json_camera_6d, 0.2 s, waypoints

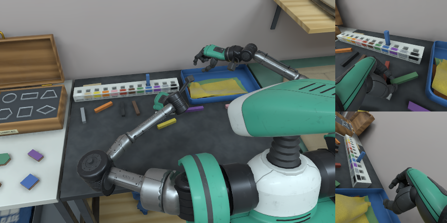R 140 -197 1157, -42 44 79, -77 -64 -5, 17, tips 15 24 124, 15 69 126, 6 43 74, -10 40 66, -21 39 59. L 13 -26 1110, 29 31 90, 80 44 -41, 2, tips 15 -34 125, 16 -59 126, 6 -45 65, -10 -41 58, -22 -41 53. Base. Camera 1593, 1 -70 -72
{"right": {"position": [0.140, -0.197, 1.157], "rotation": [-0.488, 0.628, -0.606, -0.766, -0.641, -0.048], "gripper": 0.017, "thumb": [0.015, 0.024, 0.124], "index": [0.015, 0.069, 0.126], "middle": [0.006, 0.043, 0.074], "ring": [-0.010, 0.040, 0.066], "little": [-0.021, 0.039, 0.059]}, "left": {"position": [0.013, -0.026, 1.110], "rotation": [0.521, -0.844, 0.126, 0.803, 0.435, -0.407], "gripper": 0.002, "thumb": [0.015, -0.034, 0.125], "index": [0.016, -0.059, 0.126], "middle": [0.006, -0.045, 0.065], "ring": [-0.010, -0.041, 0.058], "little": [-0.022, -0.041, 0.053]}, "base": [0.000, 0.000, 0.000]}

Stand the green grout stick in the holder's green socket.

{"right": {"position": [0.140, -0.197, 1.157], "rotation": [-0.488, 0.628, -0.606, -0.766, -0.641, -0.048], "gripper": 0.017, "thumb": [0.015, 0.025, 0.124], "index": [0.015, 0.069, 0.126], "middle": [0.006, 0.043, 0.075], "ring": [-0.009, 0.040, 0.066], "little": [-0.021, 0.039, 0.059]}, "left": {"position": [0.013, -0.031, 1.105], "rotation": [0.522, -0.844, 0.126, 0.803, 0.435, -0.407], "gripper": 0.000, "thumb": [0.015, -0.043, 0.123], "index": [0.017, -0.051, 0.123], "middle": [0.006, -0.045, 0.065], "ring": [-0.010, -0.042, 0.058], "little": [-0.021, -0.041, 0.053]}, "base": [0.000, 0.000, 0.000]}
